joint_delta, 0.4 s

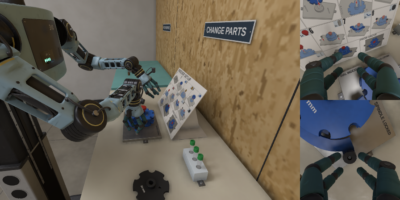R joints 39 1 -70 78 36 -92 101, 389 60 917, 0 0 -100, 82 -57 0, 34, tips 19 -26 131, 19 25 131, -19 23 131, -19 -23 131. L joints 6 50 -20 112 -137 55 -81, 523 253 1016, 59 -25 -77, -38 -92 0, 31, tips 19 24 131, 19 -23 131, -19 -24 131, -19 23 131. Torso joints 870. Base. Camera 384 -578 1378, 11 89 -44, 99 -13 -1

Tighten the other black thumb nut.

R559512446476574537127498t500501500i500500500m500500500r500499500 L500500500500500500500501t500499500i500500500m500500500r500500500 B500500500
